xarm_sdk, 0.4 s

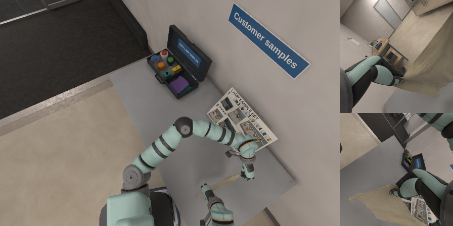R 358 111 316, 14 3 -99, -17 99 0, 0, tips 13 35 105, 14 44 105, 3 40 106. L 562 149 316, 2 -10 -100, -16 98 -10, 0, tips 12 -33 105, 19 -39 104, 7 -41 106. Base. Camera 200 131 1207, 6 43 -90, 98 -17 -2
right.set_servo_cartesian([358.1, 111.1, 316.1, 179.9, 8.4, -170.3])
right.set_gripper_position(0)
right.move_thumb(12.8, 35.5, 104.9)
right.move_index(14.1, 43.7, 105.2)
right.move_middle(3.4, 39.8, 106.3)
left.set_servo_cartesian([561.7, 149.1, 316.4, -174.3, 0.2, -170.4])
left.set_gripper_position(0)
left.move_thumb(11.5, -32.9, 105.4)
left.move_index(18.7, -38.9, 104.4)
left.move_middle(6.9, -41.5, 106.3)
base.move(0.0, 0.0, 0.0)

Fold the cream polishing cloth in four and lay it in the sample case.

right.set_servo_cartesian([358.9, 109.7, 316.0, 179.9, 8.4, -170.3])
right.move_thumb(14.9, 56.8, 95.5)
right.move_index(16.1, 30.7, 99.6)
right.move_middle(4.3, 31.0, 101.1)
left.set_servo_cartesian([562.6, 147.7, 316.3, -174.4, 0.2, -170.4])
left.move_thumb(15.1, -55.7, 96.0)
left.move_index(15.4, -26.1, 98.5)
left.move_middle(4.5, -32.9, 101.4)
base.move(-2.6, 3.9, 0.1)
